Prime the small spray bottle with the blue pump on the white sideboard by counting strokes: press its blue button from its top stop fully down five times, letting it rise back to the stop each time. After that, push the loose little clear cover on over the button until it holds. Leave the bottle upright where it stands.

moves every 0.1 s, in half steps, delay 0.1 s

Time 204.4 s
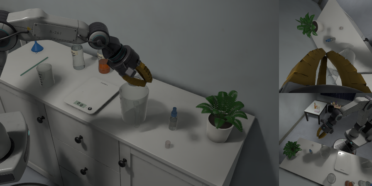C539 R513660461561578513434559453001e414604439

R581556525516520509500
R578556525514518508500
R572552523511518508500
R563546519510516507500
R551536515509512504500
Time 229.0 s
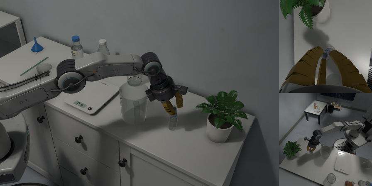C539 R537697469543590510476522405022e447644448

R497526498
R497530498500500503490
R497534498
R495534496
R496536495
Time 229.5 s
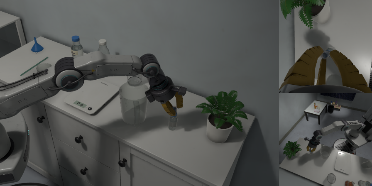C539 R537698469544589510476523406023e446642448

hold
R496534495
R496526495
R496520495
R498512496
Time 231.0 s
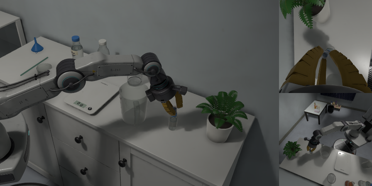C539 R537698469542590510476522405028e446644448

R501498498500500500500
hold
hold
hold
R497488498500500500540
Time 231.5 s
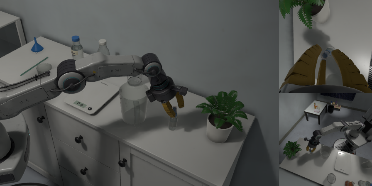C539 R537698469542590510476521405035e447645448

R492476497501500498540
R488458496501500498540
R482444494501500498540
R467428491500500497540
R452422487500500497540
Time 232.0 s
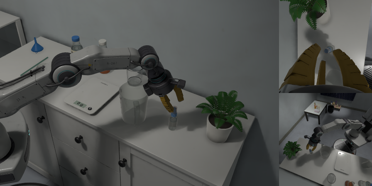C539 R533686468544589510476522405050e441633446

R449430488501500498540
R458446489501500498540
R470462493500500500533
R479472495500500500500
R488486496
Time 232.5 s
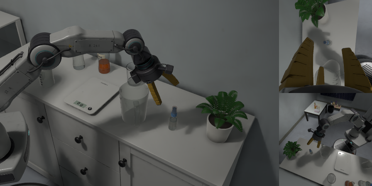C539 R523672465545589510477523406093e431618444

hold
hold
hold
hold
hold
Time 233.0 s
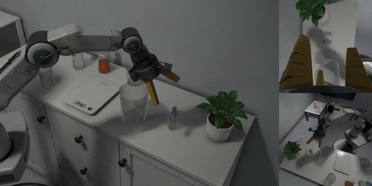C539 R522671465545589510477523406101e430618444

hold
hold
hold
hold
hold
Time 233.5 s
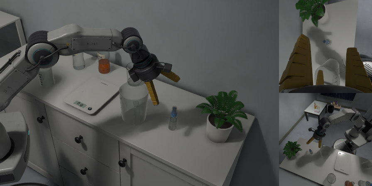C539 R522671465545589510477523406101e430618444

done
